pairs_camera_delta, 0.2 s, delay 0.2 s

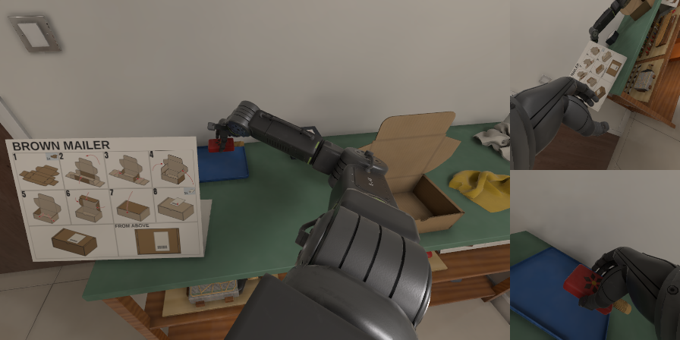R -115 -92 761, -35 64 69, -20 -77 61, 50, tips 12 5 105, 17 68 105, 3 67 106, -10 66 102, -23 71 92. L -453 296 153, -8 49 87, -38 79 -48, 40, tips 12 -13 104, 17 -66 105, 3 -66 106, -11 -66 102, -23 -68 92. Base. Head -57 41. Camera 554, 0 -75 -66

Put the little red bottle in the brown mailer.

R: position x=+96 y=+46 z=-78 rotation rx=-0.5 ry=-5.5 rz=-5.6 grip=-15 thumb thumb_x=-1 thumb_y=+19 thumb_z=-2 index index_x=+0 index_y=-9 index_z=-1 middle middle_x=+0 middle_y=-7 middle_z=-1 ring ring_x=+0 ring_y=-3 ring_z=+0 little little_x=+0 little_y=+0 little_z=+0 | L: position x=-1 y=+0 z=+0 rotation rx=-0.1 ry=-0.1 rz=+0.0 grip=+1 thumb thumb_x=+0 thumb_y=-1 thumb_z=+0 index index_x=+0 index_y=+0 index_z=+0 middle middle_x=+0 middle_y=+0 middle_z=+0 ring ring_x=+0 ring_y=+0 ring_z=+0 little little_x=+0 little_y=+0 little_z=+0 | base forward=+0 left=+0 turn_left=+0.0
